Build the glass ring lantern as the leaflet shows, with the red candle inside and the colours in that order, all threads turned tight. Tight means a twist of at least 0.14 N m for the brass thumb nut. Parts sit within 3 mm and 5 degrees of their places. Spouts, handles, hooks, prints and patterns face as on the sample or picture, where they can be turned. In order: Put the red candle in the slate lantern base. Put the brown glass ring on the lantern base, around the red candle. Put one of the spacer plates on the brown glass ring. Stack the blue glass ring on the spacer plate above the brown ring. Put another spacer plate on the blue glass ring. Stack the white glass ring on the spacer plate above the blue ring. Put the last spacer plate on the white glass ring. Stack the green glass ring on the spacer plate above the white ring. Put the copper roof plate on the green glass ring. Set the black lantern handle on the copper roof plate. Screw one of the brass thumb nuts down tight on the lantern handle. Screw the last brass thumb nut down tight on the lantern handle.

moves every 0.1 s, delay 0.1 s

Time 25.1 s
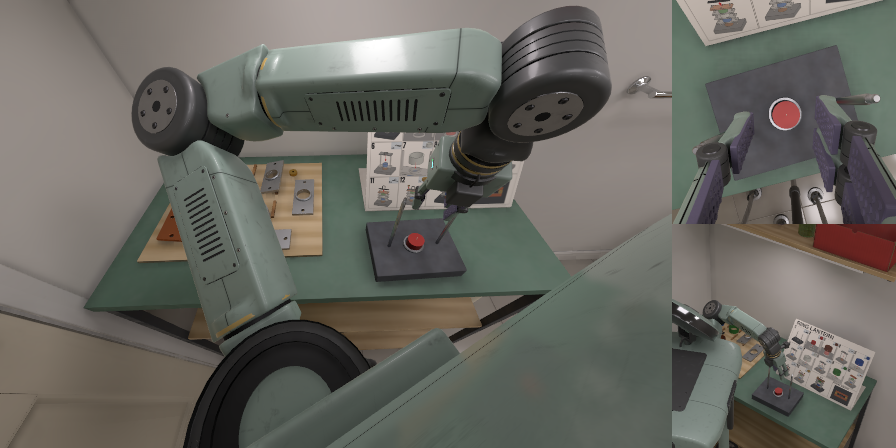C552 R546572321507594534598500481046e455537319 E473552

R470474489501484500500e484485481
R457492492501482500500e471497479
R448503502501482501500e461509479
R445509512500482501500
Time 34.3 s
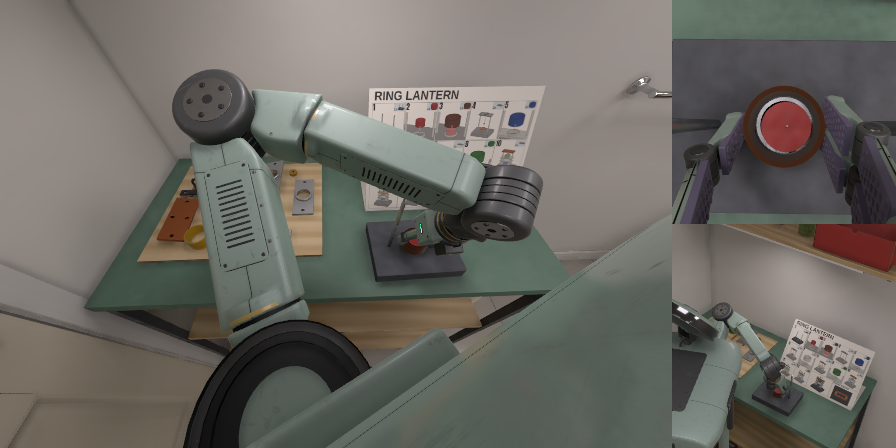C552 R547604322496591542600500509057e464539324 E473552

R500500500
hold
R500498500
R500491500
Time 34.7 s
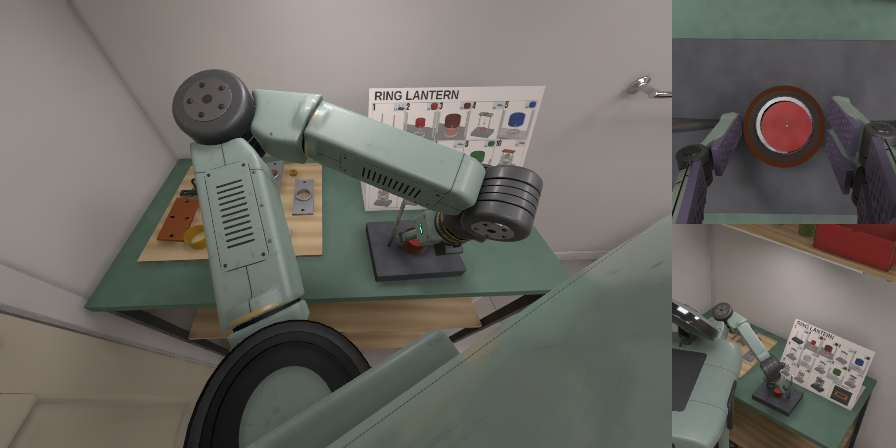C552 R547604322496591542600500509064e464539324 E473552

R500480500
R500465500
R500454500e496488492
R500447500e497486491
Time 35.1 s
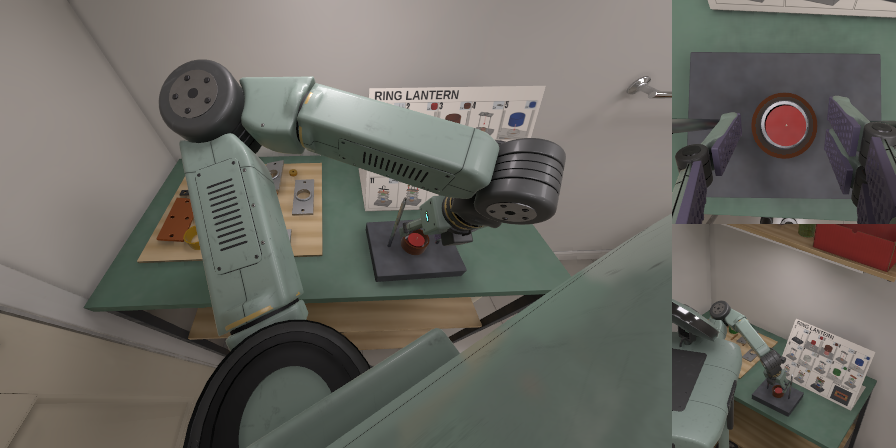C552 R547593322496591542600500509064e463536322 E473552

R499445501499500500500e498485490
R498444502498500500500e498485490
R493449505496500500500e496491492
R480466515495500500500e483505495
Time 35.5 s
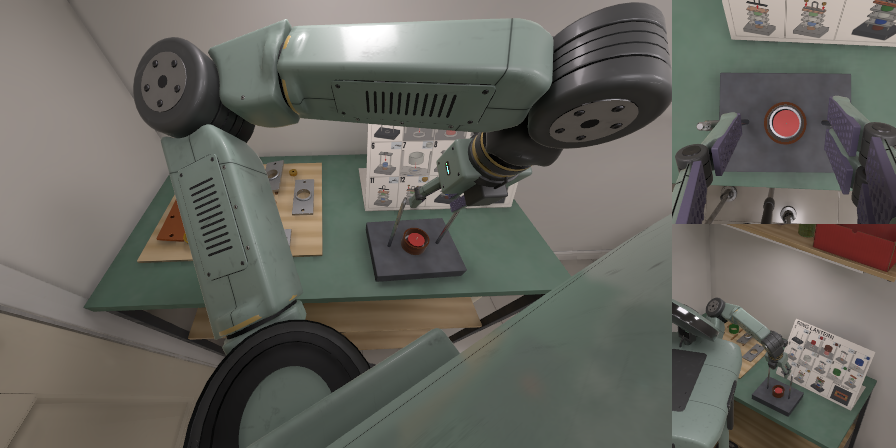C552 R546570322497592540600500508064e461530318 E473552

R466488525493500500500
R458507531493500500500
R458517530493501500500e458520485
R459521530493501500500e459516480
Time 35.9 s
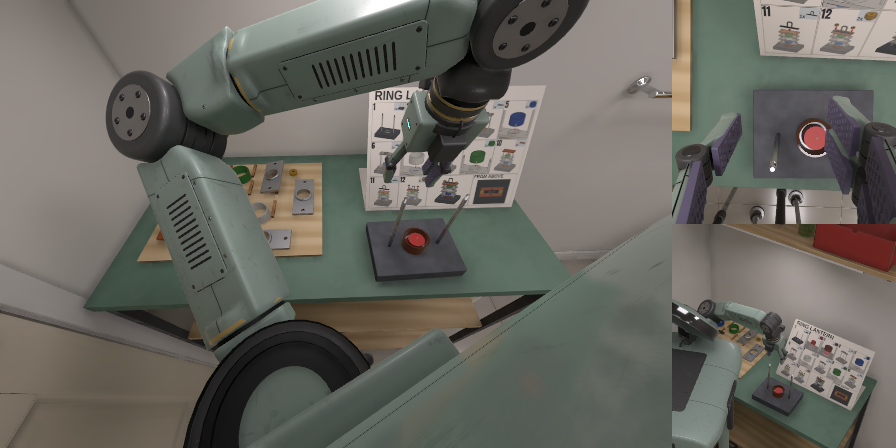C552 R532567332498595531600500508064e450537316 E473552

R458521530493500500500e462512477
R458522530494500500500e468515480
R458522531494500500500e471512479
R458521530493501500500e477509481
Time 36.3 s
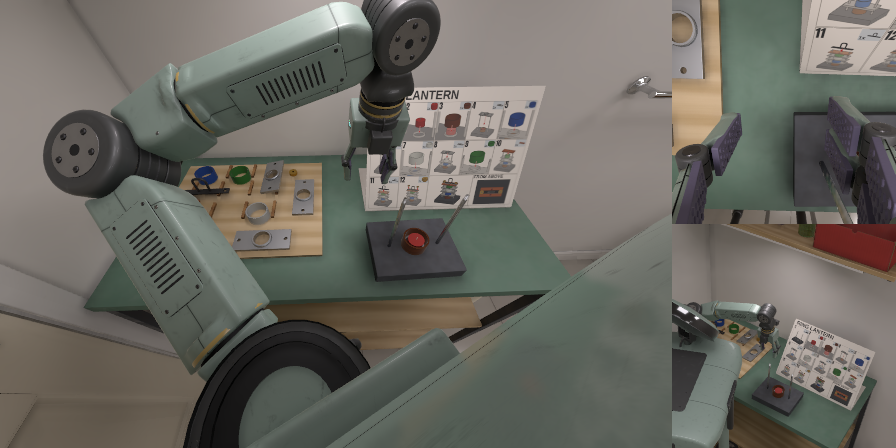C552 R514576345499598521600500507064e435543307 E473552

R458521530493501500500e482512486
R458521530493500499500e486515491
R458521530494500500500e489505489
R459521530494501500500e493503493
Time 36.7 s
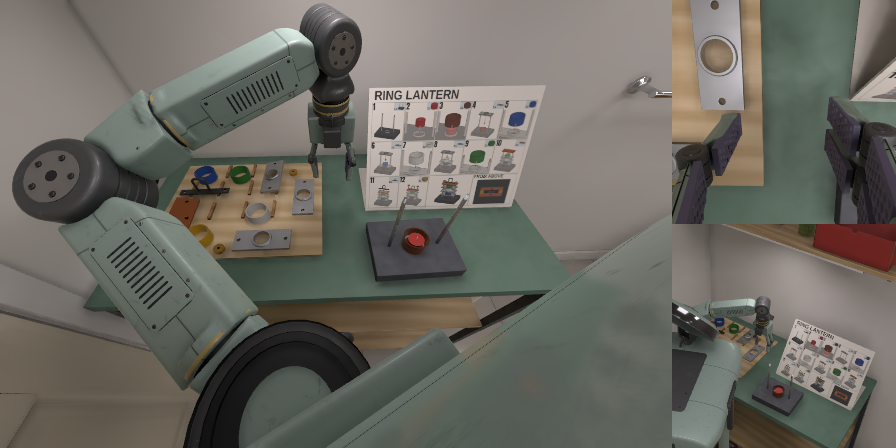C552 R496585358500600510600499506064e427549301 E473552

R460520529494501500500
R465521525495500500500
R473521520496500500500
R484517512
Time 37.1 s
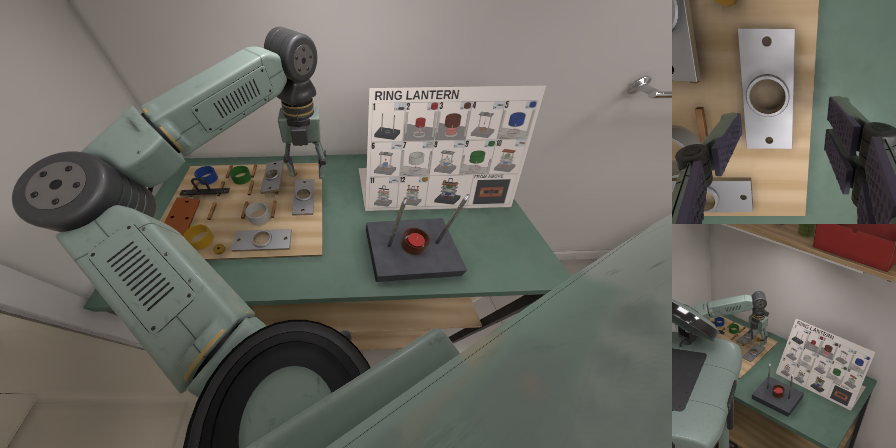C552 R482593368501600502600499505064e424552300 E473552

R494511505500500501500
R498506501
hold
hold
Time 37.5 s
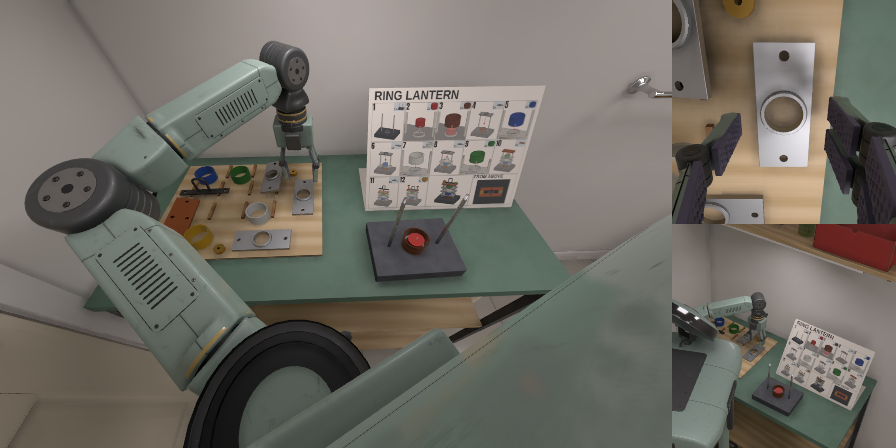C552 R477598371500600500600500505064e424555300 E473552

hold
R501512500500500500507
R501525501
R500533501
